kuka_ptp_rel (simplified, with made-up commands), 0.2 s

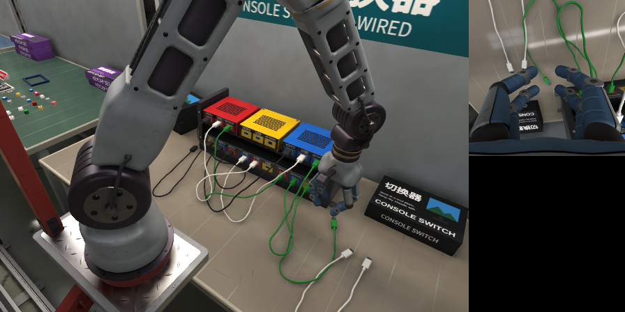R joints 38 27 119 2 33 -120, 631 -288 960, 1 1 -100, 16 99 1, 27, tips 19 -21 147, 18 21 147, -18 21 147, -18 -21 147. Torso joints 464. Base. Camera 66 -386 1481, 66 46 -59, 58 -81 2

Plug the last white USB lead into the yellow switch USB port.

PTP_REL {A1 4.29, A2 2.26, A3 -3.41, A4 -0.24, A5 1.12, A6 -2.90}
